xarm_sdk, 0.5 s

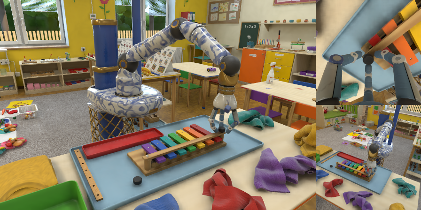R 624 56 82, 0 -1 -100, -99 -12 0, 35, tips 0 -26 146, 22 13 146, -22 13 147. Base. Camera 1041 -669 466, -70 63 -34, 67 74 1
arm.set_servo_cartesian([624.3, 55.7, 81.5, 179.9, -0.4, -83.1])
arm.set_gripper_position(212)
arm.move_thumb(0.0, -25.6, 146.2)
arm.move_index(22.2, 12.6, 146.1)
arm.move_middle(-22.3, 13.1, 146.5)
base.move(0.0, 0.0, 0.0)

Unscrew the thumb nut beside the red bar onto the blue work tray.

arm.set_servo_cartesian([624.3, 55.7, 81.1, 180.0, -0.4, -83.1])
arm.set_gripper_position(157)
arm.move_thumb(0.0, -21.6, 146.2)
arm.move_index(19.2, 10.6, 146.1)
arm.move_middle(-18.3, 10.1, 146.5)
base.move(-0.1, -0.1, 0.0)
